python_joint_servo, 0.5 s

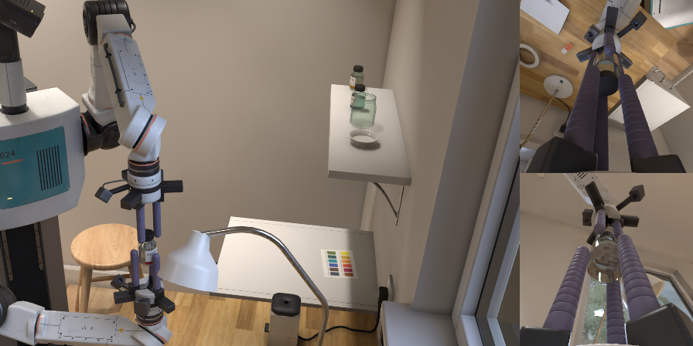R joints 38 -1 124 65 66 -111 -34, 578 81 368, 0 0 100, -35 -94 0, 41. L joints 162 -6 16 93 23 -80 131, 578 81 419, 0 0 -100, -100 -2 0, 29. Torso joints 704. Camera 1595 -473 1202, -67 57 -48, 62 78 5
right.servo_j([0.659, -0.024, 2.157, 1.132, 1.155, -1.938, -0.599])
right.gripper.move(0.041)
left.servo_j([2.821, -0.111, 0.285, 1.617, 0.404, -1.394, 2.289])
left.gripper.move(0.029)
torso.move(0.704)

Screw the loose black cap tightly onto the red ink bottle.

right.servo_j([0.662, -0.020, 2.155, 1.139, 1.153, -1.928, -0.606])
right.gripper.move(0.032)
left.servo_j([2.725, 0.115, 0.507, 1.622, 0.093, -1.429, 1.497])
left.gripper.move(0.000)
